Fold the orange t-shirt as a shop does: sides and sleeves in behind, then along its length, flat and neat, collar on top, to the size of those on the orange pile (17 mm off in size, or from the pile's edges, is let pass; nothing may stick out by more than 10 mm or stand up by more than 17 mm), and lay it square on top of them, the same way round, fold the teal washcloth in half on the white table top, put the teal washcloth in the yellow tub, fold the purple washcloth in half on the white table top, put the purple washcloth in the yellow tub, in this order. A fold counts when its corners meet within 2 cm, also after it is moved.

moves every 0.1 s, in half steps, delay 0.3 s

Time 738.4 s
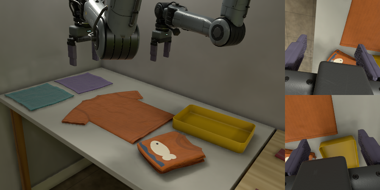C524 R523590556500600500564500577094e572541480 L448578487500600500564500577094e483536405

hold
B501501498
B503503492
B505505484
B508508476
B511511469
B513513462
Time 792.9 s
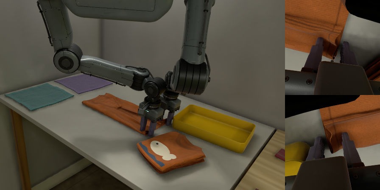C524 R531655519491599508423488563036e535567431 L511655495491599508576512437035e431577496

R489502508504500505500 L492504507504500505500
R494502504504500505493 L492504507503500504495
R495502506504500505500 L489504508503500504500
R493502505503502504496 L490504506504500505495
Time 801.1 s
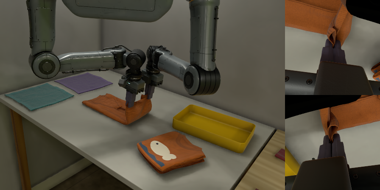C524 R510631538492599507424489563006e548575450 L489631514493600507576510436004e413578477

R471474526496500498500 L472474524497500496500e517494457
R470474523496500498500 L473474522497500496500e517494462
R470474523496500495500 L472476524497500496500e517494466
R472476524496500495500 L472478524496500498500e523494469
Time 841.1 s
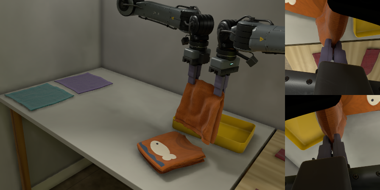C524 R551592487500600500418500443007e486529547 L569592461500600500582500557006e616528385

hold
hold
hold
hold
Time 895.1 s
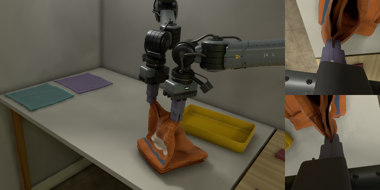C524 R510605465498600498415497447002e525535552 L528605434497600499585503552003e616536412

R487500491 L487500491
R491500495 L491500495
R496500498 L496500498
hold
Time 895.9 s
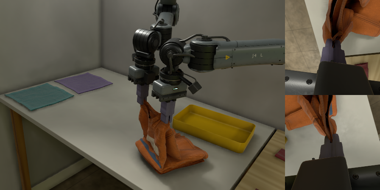C524 R502604460499600500415499447002e526537545 L521604430500600500585500552003e610538419

R498496499500502500500 L496496498
R494492499500504500500 L490492497500502500500
R489488499501504498500 L482488495500506500500
R487486500501506498500 L480486494500506500500
R490488497500506500500 L485488495500506500500
R492492498500504500500 L488492496
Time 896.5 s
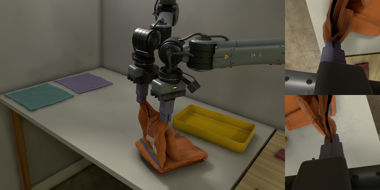C524 R501602460499600500414499449002e526537545 L519603430500600500586501551003e609538419

R496496500 L494496499
L497498501
hold
hold
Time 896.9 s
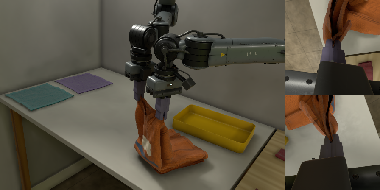C524 R499600460500600500412500452002e525537544 L516600429499600500587501548003e606539420

hold
hold
B501500497
B503501491
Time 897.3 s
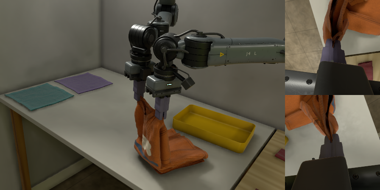C524 R499600460500600500412500452002e525537544 L516600429499600500587501548003e606539421

B504502486
B506503480
B507504475
B509504470
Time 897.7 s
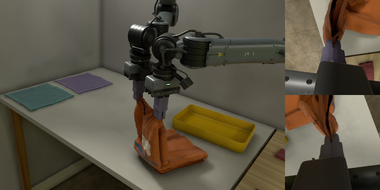C524 R498600461500600500411500454002e526537544 L514600429499600500589501546003e604539419

B511504465
B512505459
B513506454
B515506450
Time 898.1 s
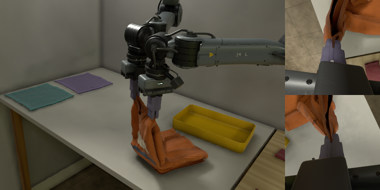C524 R495600463500600500408500461002e529537544 L509600430500600500592501540003e599539414

B516507446
B518507442
B519508438
B520508433
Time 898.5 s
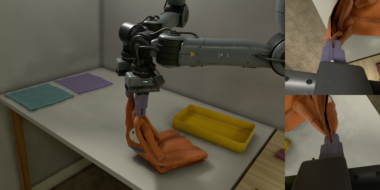C524 R490600467500600500403500474002e535537543 L499600433499600500597501526003e586539404

B521508430
L500500500 B522508428
B522509425
B523509423
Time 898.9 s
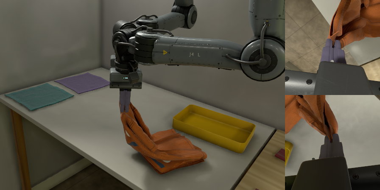C524 R484600475500600500400500497002e545537539 L485600440500600500600500503003e561539392

B524509421
B524509419
B525510417
B525510417
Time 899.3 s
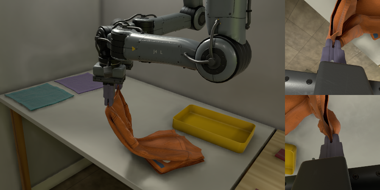C524 R479600484500600500402500517002e552537534 L473600449500600500599500483003e541539387

B525510416
B525509416
B526509416
B526510416
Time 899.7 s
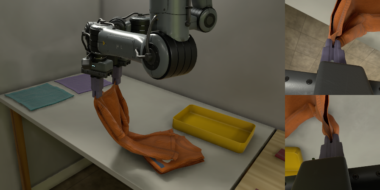C524 R477600498500600500411500545002e561537524 L461600466499600500589501455003e505539387

B525510417
B524509419
B524509421
B523509423
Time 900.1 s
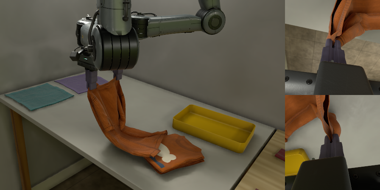C524 R478600510500600500425500566002e566537514 L454600483500600500575501434003e476539396

B522509425
B522509427
B521508430
B520508434
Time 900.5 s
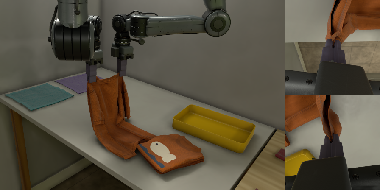C524 R481600520500600500441500581002e568537506 L452600499500600500559501419003e458539407

B519507438
B517507441
L500500500500502500500 B516507445
B515506450
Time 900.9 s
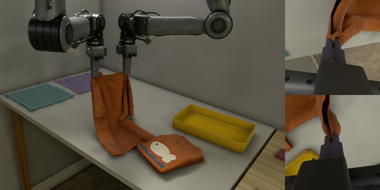C524 R487600529500600500461500592002e568537494 L454600515500600500539500408003e436539427

B514506455
B512505460
B510505464
B509504469
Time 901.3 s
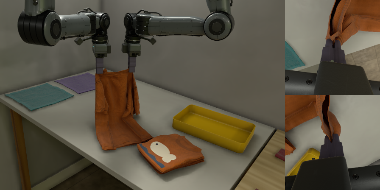C524 R492600535500600500476500597002e566537487 L457600526500600500523500403003e426539442

B508503475
B506502480
B504502486
B502502491
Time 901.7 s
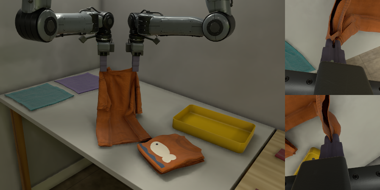C524 R495600538500600500486500599002e565537483 L460600533500600500513500401003e420539452

hold
hold
hold
hold
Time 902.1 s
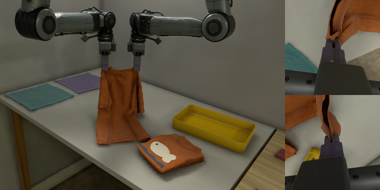C524 R496600538500600500489500599002e564537482 L461600535500600500510500401003e419539455

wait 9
R497504505 L497504505
R495508513 L496508512498498499500
R491516527497498501500 L491516522496496500500
R488524537496496500500 L488524532496496500500
R483528543496496498500 L484528539
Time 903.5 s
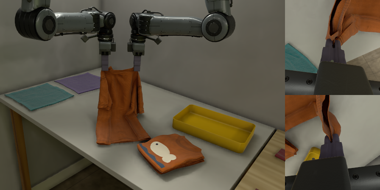C524 R496601539500600500489500599002e564537482 L461601535500600500510500401003e419539455

R483530547496496498500 L483528543498496499500
R482530549496496500500 L483530543496496500500
R483530547497496501500 L483530543496496500500
R483530547498496499500 L483530543496496500500
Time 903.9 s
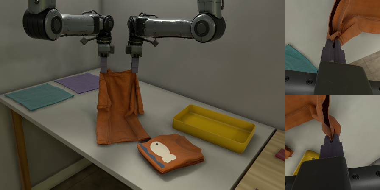C524 R493605546500600497487503599002e554539484 L458606541500600498513498401003e423540460

R483530547496496498500 L484530541496496500500
R484528545496496500500 L484528539498496499500
R484524539496496500500 L486524536498496499500
R489518526 L490518524
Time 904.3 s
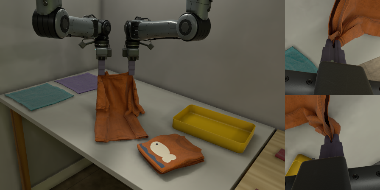C524 R489613558501600494483506598002e540540493 L454613552501600493517493402003e427540473

R495510518 L494510517498498499500
R497504505
L500502500
R500500500
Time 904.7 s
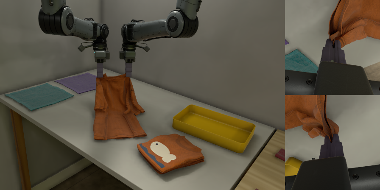C524 R486618565502600492481509598002e535540498 L452618558502600492519492402003e427540479

hold
hold
hold
hold
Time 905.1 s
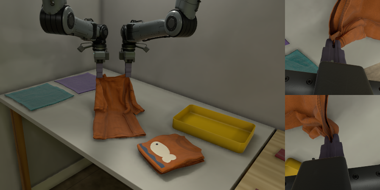C524 R486618566502600492481508598002e534539499 L451619559502600491520491402003e427539480

R502498501e500508500 Le502508496
Re503514499 L500498500e503516495
Re506520501 Le504520493
Re509524500 Le504524493
Re509530500 Le505528494
Re511534501 Le506532492
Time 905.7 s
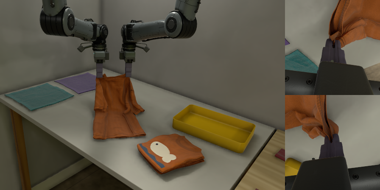C524 R486618566501600492481508598002e534541499 L451618559502600491519491402003e428541480

Re512536504 Le508536493
Re513540505 Le508538493
Re513540505 Le510540494
Re512540506 Le510540494
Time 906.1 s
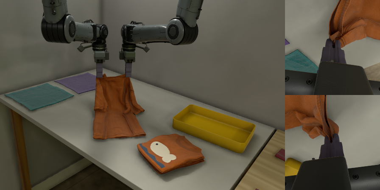C524 R486618566502600492481508598002e537549499 L451618559502600492520491402003e429549477

Re510540507 Le509540496
Re510540507 Le511540497
Re510540507 Le512540499
Re509540509 Le512540499
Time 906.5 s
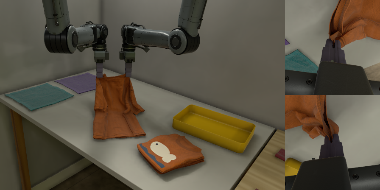C524 R486618566502600492481508598002e539556500 L451618559502600492520491402003e431556476

Re508540511 Le512540499
Re506540510 Le511540501
Re504536509 Le510536503
Re504528509 Le508528502
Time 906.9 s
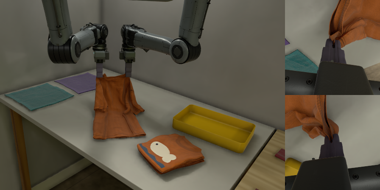C524 R486618566502600492481508598002e542565501 L451618559502600492520491402003e433565475

R499502502e503522508 L500502500e507522504
Re501518507 Le505518503
hold
Re501508503 Le502506501
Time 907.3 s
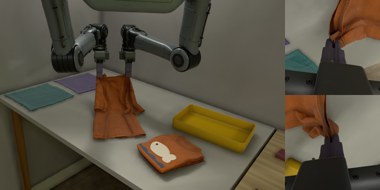C524 R486618566502600492481508598002e544574504 L451618559502600492520491402003e436574476

hold
hold
hold
hold
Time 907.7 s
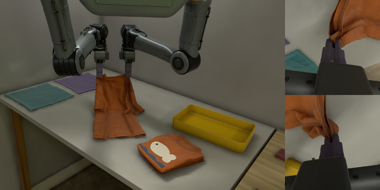C524 R486618566502600492481508598002e544576504 L451618559502600491520491402003e436575476

hold
R499504502498498499500 L498504504
R497508505 L496508507499498502500
R495514513498498499500 L494514512497498501500
R492522521497498501500 L494522517496498498500
R491528527496498500500 L493528523496498498500
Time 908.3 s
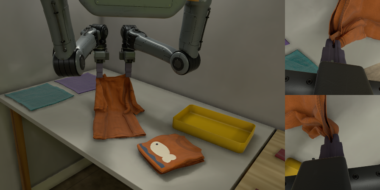C524 R486619566502600491480509598002e544576505 L451619559502600491520491402003e436575476

R489534530496498500500 L488534528496498500500
R488538532496498498500 L487536529496498500500
R488538532495498497500 L489538530495498497500
R490538533494498499500 L491538531495498497500
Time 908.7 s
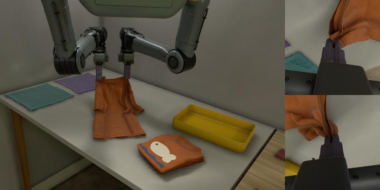C524 R484624571502599488479512597002e537575508 L449624564502599488521488403003e435575482

R490538533494498499500 L491538531494498499500
R491540531494498499500 L490540529494498499500
R492540529494500499500 L490540529494500499500
R492540529494500499500 L491540531494500499500
